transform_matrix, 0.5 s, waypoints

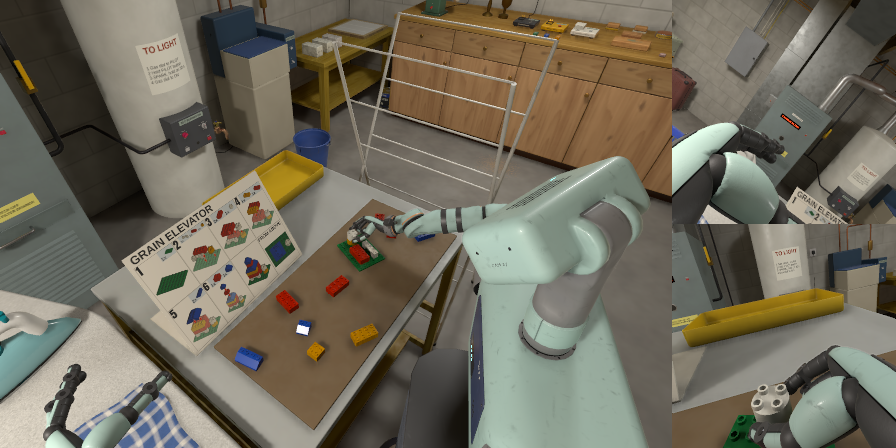R 399 -522 39, 68 46 -57, 56 -83 1, 17, tips 18 19 104, 14 60 106, 5 38 53. L 508 206 496, 17 -98 -13, -98 -18 3, 81, tips 13 10 103, 18 -89 104, 3 -89 105. Base. Camera 228 335 893, 19 -71 -68, -97 -24 -1
right matrix: 0.468 0.562 0.682 0.399 0.326 -0.827 0.458 -0.522 0.822 0.008 -0.570 0.039; gripper: 0.017; thumb: 0.018 0.019 0.104; index: 0.014 0.060 0.106; middle: 0.005 0.038 0.053
left matrix: 0.050 -0.984 0.171 0.508 -0.124 -0.176 -0.977 0.206 0.991 0.028 -0.131 0.496; gripper: 0.081; thumb: 0.013 0.010 0.103; index: 0.018 -0.089 0.104; middle: 0.003 -0.089 0.105
base: 0.000 0.000 0.000

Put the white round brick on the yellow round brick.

right matrix: 0.470 0.561 0.681 0.400 0.325 -0.828 0.457 -0.522 0.821 0.006 -0.571 0.050; gripper: 0.028; thumb: 0.013 0.012 0.104; index: 0.012 0.067 0.106; middle: 0.005 0.038 0.059
